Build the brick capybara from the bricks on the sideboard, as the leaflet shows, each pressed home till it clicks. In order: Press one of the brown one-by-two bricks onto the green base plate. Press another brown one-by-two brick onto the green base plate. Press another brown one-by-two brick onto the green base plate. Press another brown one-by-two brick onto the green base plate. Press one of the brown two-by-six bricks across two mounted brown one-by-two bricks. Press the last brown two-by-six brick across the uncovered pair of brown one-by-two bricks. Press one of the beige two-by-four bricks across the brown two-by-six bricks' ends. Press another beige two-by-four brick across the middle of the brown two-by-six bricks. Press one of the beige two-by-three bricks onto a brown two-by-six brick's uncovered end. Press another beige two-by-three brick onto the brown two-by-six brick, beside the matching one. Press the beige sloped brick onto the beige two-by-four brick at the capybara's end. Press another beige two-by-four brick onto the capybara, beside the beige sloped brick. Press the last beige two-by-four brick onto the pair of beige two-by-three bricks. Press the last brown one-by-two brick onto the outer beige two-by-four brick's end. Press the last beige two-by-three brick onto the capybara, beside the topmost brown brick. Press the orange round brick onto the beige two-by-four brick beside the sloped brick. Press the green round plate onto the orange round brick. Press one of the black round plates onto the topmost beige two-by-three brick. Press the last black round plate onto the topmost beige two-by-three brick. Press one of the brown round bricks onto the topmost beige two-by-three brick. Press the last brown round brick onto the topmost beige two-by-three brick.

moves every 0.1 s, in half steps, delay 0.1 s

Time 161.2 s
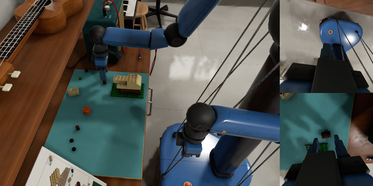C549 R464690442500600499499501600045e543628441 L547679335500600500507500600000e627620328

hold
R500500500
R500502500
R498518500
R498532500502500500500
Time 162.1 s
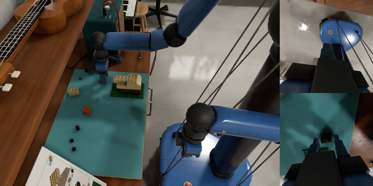C549 R463697442500600500499500600045e543628441 L547679335500600500507500600000e627620328

hold
R498502500
R500502500
hold
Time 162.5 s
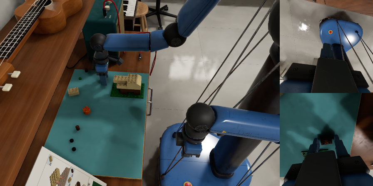C549 R463698442500600500499500600045e542628441 L547679335500600500507500600000e627620328

hold
hold
R500500500500500500474
hold
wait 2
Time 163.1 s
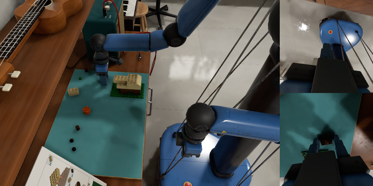C549 R463698442500600500499500600040e542628441 L547679335500600500507500600000e627620328

hold
hold
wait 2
R500482500
R500462500
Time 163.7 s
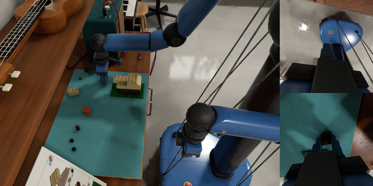C549 R463698442500600500499500600030e542628441 L547679335500600500507500600000e627620328

R500450500
R500444498
R500442490
R501442478500502500500
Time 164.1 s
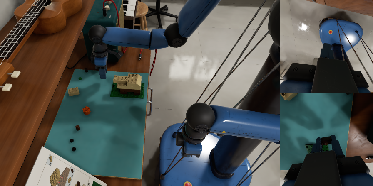C549 R463685441499600500499500600030e543628440 L547679335500600500507500600000e627621328

R516446458500506500500
R534452447498508498500
R557462456498508498500
R571476474500506500500
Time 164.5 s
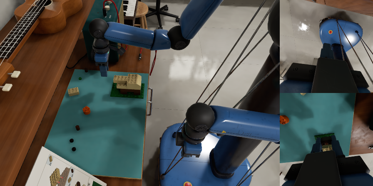C549 R470674432500600500504500600030e549631437 L547679335500600500507500600000e627621328

R557498486500504500500
R532514491
R513514496500502498500
R502506498
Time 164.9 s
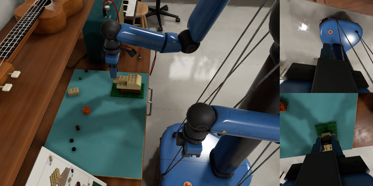C549 R479675430500600500506500600030e556633437 L548679335500600500507500600000e627621328

hold
hold
R502504500
R504508501
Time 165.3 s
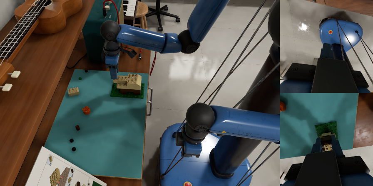C549 R479675430500600501506499600030e556633437 L547679335500600500507500600000e627621328

R502508500
R500506500
R500504500
R500504500498500500500
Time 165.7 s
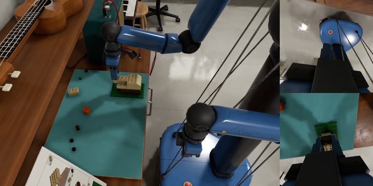C549 R479677430500600501506499600030e557633437 L547679335500600500507500600000e627620328

hold
hold
R500508500500500500500
R500512500
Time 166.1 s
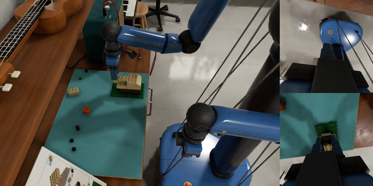C549 R479677430500600500506500600030e557633437 L547679335500600500507500600000e627620328

R502514500
R502516500
hold
hold
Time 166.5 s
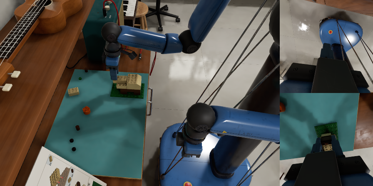C549 R478678430499600500506500600030e557633437 L547679335500600500507500600000e627620328

R504506501
R504498501
hold
hold
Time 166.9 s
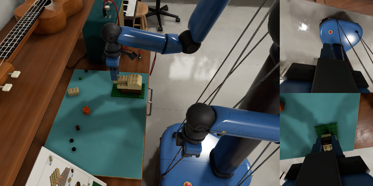C549 R479678430500600500506500600030e557634437 L547679335500600500507500600000e627621328

R500498500500500500510
R500498500500500500508
hold
hold
hold
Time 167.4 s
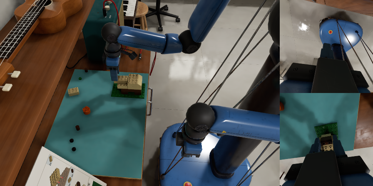C549 R479678430500600500506500600038e557633437 L547679335500600500507500600000e627620328

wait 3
R500486500
R500474500
R500470500
R500474500
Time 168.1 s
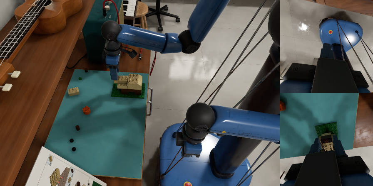C549 R479675430500600500506500600038e557633437 L547679335500600500507500600000e627620328

R500484500
hold
hold
R500500500500500500462
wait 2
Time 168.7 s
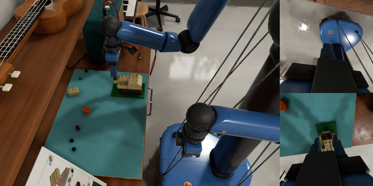C549 R479671430500600500506500600038e556633437 L547679335500600500507500600000e627620328

R502500498
R504500499
hold
hold
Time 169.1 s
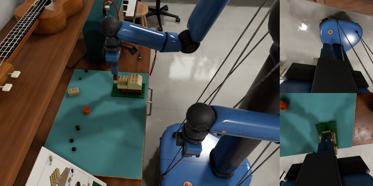C549 R479671430500600500506500600000e556633437 L547679335500600500507500600000e627620328

R502500500
R502504500
R500510500
R500514500
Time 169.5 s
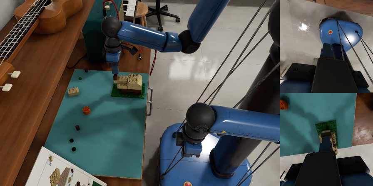C549 R480672430500600500506500600000e557633437 L547679335500600500507500600000e627620328

R500514500
R500512500
R500510500
hold
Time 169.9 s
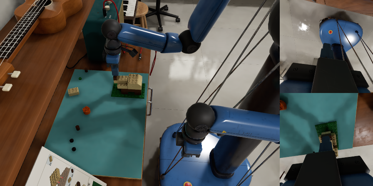C549 R479674430499600500506500600000e557633437 L547679335500600500507500600000e627620328

hold
R502502500
R502496500
R502494500
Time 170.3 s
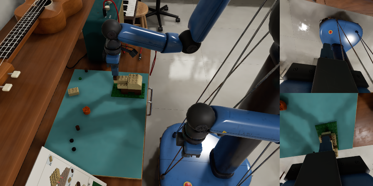C549 R479674430499600500506500600000e557633437 L547679335500600500507500600000e627621328

hold
hold
hold
R493488495500498500540
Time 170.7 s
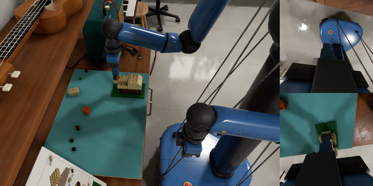C549 R480673430500600500506500600000e557633437 L547679335500600500507500600000e627621328

R482478487500496502540
R463482476497490506540
R444496467497484510540
R426518471498482512539
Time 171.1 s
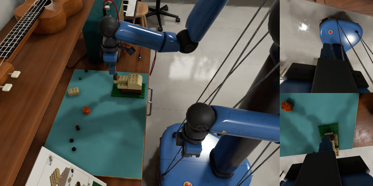C549 R475670427498600499502501600006e553632436 L547679335500600500507500600000e627620328

R412538481498480514500
R406544494496480514500
R404544504498480514500
R405542510498478516500
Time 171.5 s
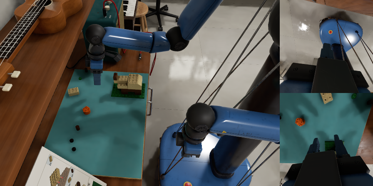C549 R454678422488599496485503599045e539626435 L547679335500600500507500600000e627620328

R407540510498478516500
R414536509500482516500
R424530507500484514500
R449522502500488510500
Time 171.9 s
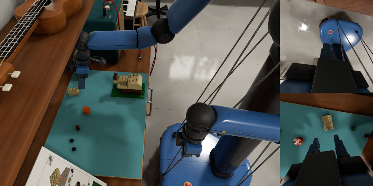C549 R437686424480598492472502596045e528618435 L547679335500600500507500600000e627620328

R471514502501494506500
R488508500
hold
hold
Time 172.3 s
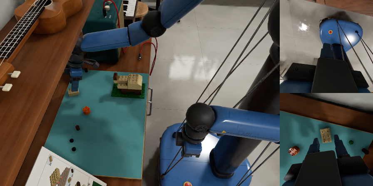C549 R429690424476597491466500594045e520612435 L547679335500600500507500600000e627620328

hold
R498510498500502500500
R496520497500504500500
R496524497
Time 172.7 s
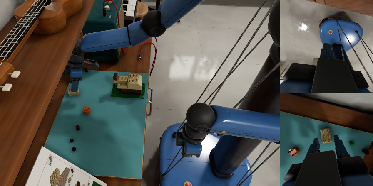C549 R429691424476597492467500594045e520612435 L547679335500600500507500600000e627620328

R498522498
R502518500
R502514500
R500508500
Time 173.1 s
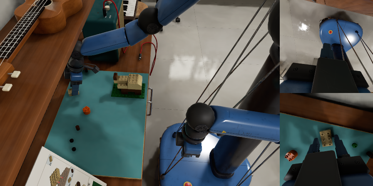C549 R429696424476597492468500595045e517609434 L547679335500600500507500600000e627620328

R500504500
hold
hold
hold
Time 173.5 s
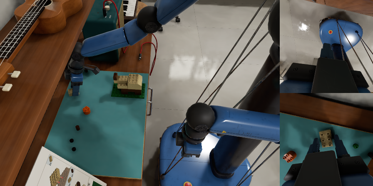C549 R429697424476597492468500595045e516608434 L547679335500600500507500600000e627620328

R500500500500500500475
hold
hold
hold
hold
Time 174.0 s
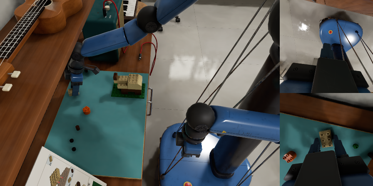C549 R429697424476597492468500595034e516607434 L547679335500600500507500600000e627620328

hold
hold
hold
R500484500
R502466500
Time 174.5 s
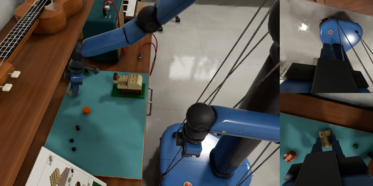C549 R429697424476597492468500595030e516607434 L547679335500600500507500600000e627620328

R512454502500502500500
R524448502500504500500
R544446503500508500500
R564446506500512500500
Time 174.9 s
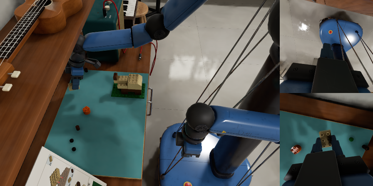C549 R432686424475597493470500595030e524615435 L547679335500600500507500600000e627621328

R582446508498514498500
R600444509498518498500
R610448510500520498500
R612452509500520498500
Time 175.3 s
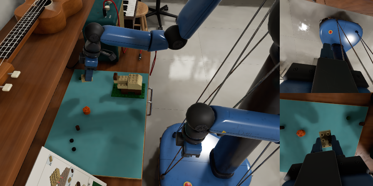C549 R452674426474596495482500598030e543628436 L547679335500600500507500600000e627621328

R612462509500520498500
R612476511500520498500
R604492510500520498500
R594506508500518500500
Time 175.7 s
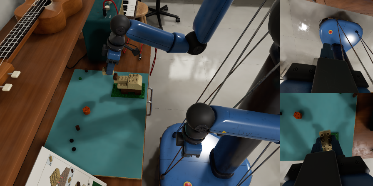C549 R476666428474597499497500600030e564635438 L547679335500600500507500600000e627621328

R572514507500514500500
R542516504500508498500
R520512501500504498500
hold
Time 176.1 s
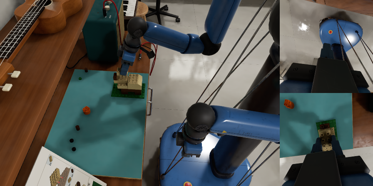C549 R489669429474597501506500600030e579637439 L548679335500600500507500600000e627621328

R502502500
hold
hold
R500502500
R502510500
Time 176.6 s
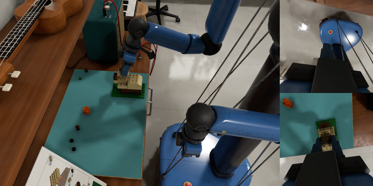C549 R490670429474597502506500600030e580637439 L547679335500600500507500600000e627620328

R502516500
R500520500
R500520500
R498518500
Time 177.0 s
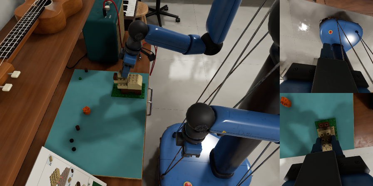C549 R490673429475597502506500600030e581637440 L547679335500600500507500600000e627620328

R500514500
R500508500
R500508500
hold
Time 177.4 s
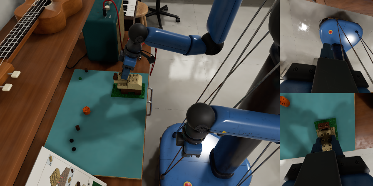C549 R490675429474597502506500600030e582637440 L547679335500600500507500600000e627620328

hold
R498506500
R496504499
hold
hold
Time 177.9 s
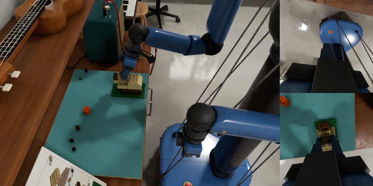C549 R489675429474597502506500600030e581637440 L547679335500600500507500600000e627621328

hold
R500504498
R501504496
R502504498
hold
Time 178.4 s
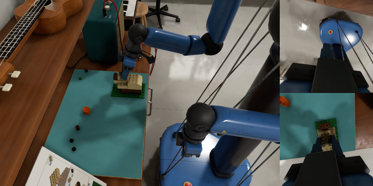C549 R489675429474597502506500600030e581637440 L547679335500600500507500600000e627620328

R502504502
R500504502
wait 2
R498504500
hold
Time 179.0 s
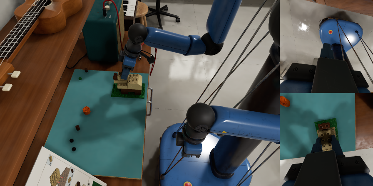C549 R489675429474597501506500600030e581637439 L547679335500600500507500600000e627620328

hold
R500504498
R502504500
hold
R502504502
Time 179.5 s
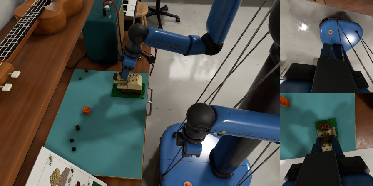C549 R489675429474597502506500600030e581637440 L547679335500600500507500600000e627620328

R501504504
R499504504
R497504504
R498504500
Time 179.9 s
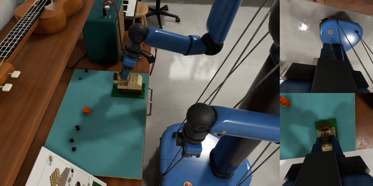C549 R489675429474597501506500600030e581637440 L547679335500600500507500600000e627620328

R498504498
hold
R502504500
hold
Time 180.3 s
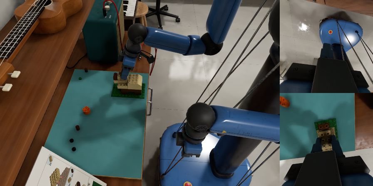C549 R489675429474597502506500600030e581637440 L547679335500600500507500600000e627620328

hold
R502500500
R502498500
hold
R500498498
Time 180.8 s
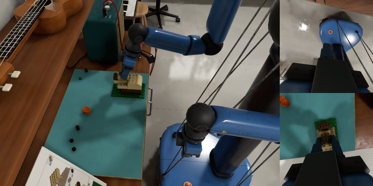C549 R489675429474597502506500600030e581637440 L547679335500600500507500600000e627621328

R500500498
R500502500
R500504500
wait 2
R500504500
